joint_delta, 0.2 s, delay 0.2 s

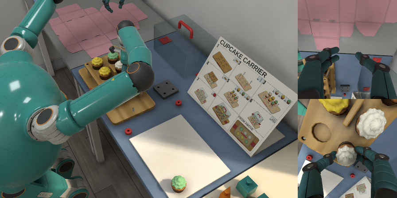R joints 140 50 -91 99 116 -83 37, 467 -30 134, 0 1 -100, 78 62 0, 43, tips 0 -33 145, 12 26 146, -12 26 146. L joints 132 67 -92 46 -74 104 7, 624 399 202, -1 0 -100, 100 0 -1, 39, tips 0 28 145, 12 -28 147, -12 -28 147. Torso joints 379. Base. Camera 27 -941 1044, 35 59 -73, 86 -52 -1

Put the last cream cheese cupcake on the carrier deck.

R499498485506497518500485t500504499i500498500m500498500 L498499500500500499500500t500500500i500500500m500500500 T501
